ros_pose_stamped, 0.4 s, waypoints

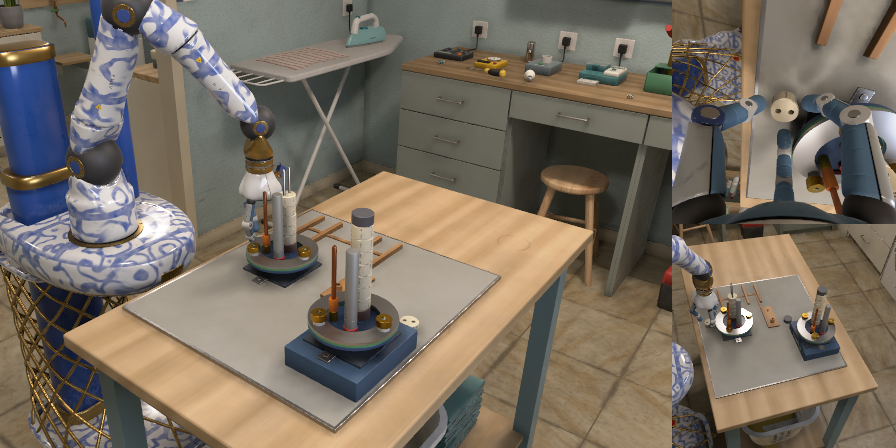R 329 215 876, 0 -1 -100, 95 -32 0, 46, tips 0 -31 146, 27 15 147, -27 15 147. Base. Camera 1227 -717 1538, -53 72 -45, 80 60 1
pose: {position: {x: 0.3286, y: 0.2151, z: 0.8759}, orientation: {x: 0.812, y: 0.584, z: -0.002, w: 0.003}}
gripper: {position: 0.0456}
thumb: {thumb_x: 0.0000, thumb_y: -0.0307, thumb_z: 0.1463}
index: {index_x: 0.0267, index_y: 0.0155, index_z: 0.1467}
middle: {middle_x: -0.0267, middle_y: 0.0155, middle_z: 0.1465}
base: {forward: 0.0000, left: 0.0000, turn_left: 0.000}

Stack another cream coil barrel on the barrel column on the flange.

pose: {position: {x: 0.3303, y: 0.2142, z: 0.8609}, orientation: {x: 0.812, y: 0.584, z: -0.002, w: 0.003}}
gripper: {position: 0.0452}
thumb: {thumb_x: 0.0000, thumb_y: -0.0302, thumb_z: 0.1463}
index: {index_x: 0.0269, index_y: 0.0151, index_z: 0.1467}
middle: {middle_x: -0.0261, middle_y: 0.0153, middle_z: 0.1464}
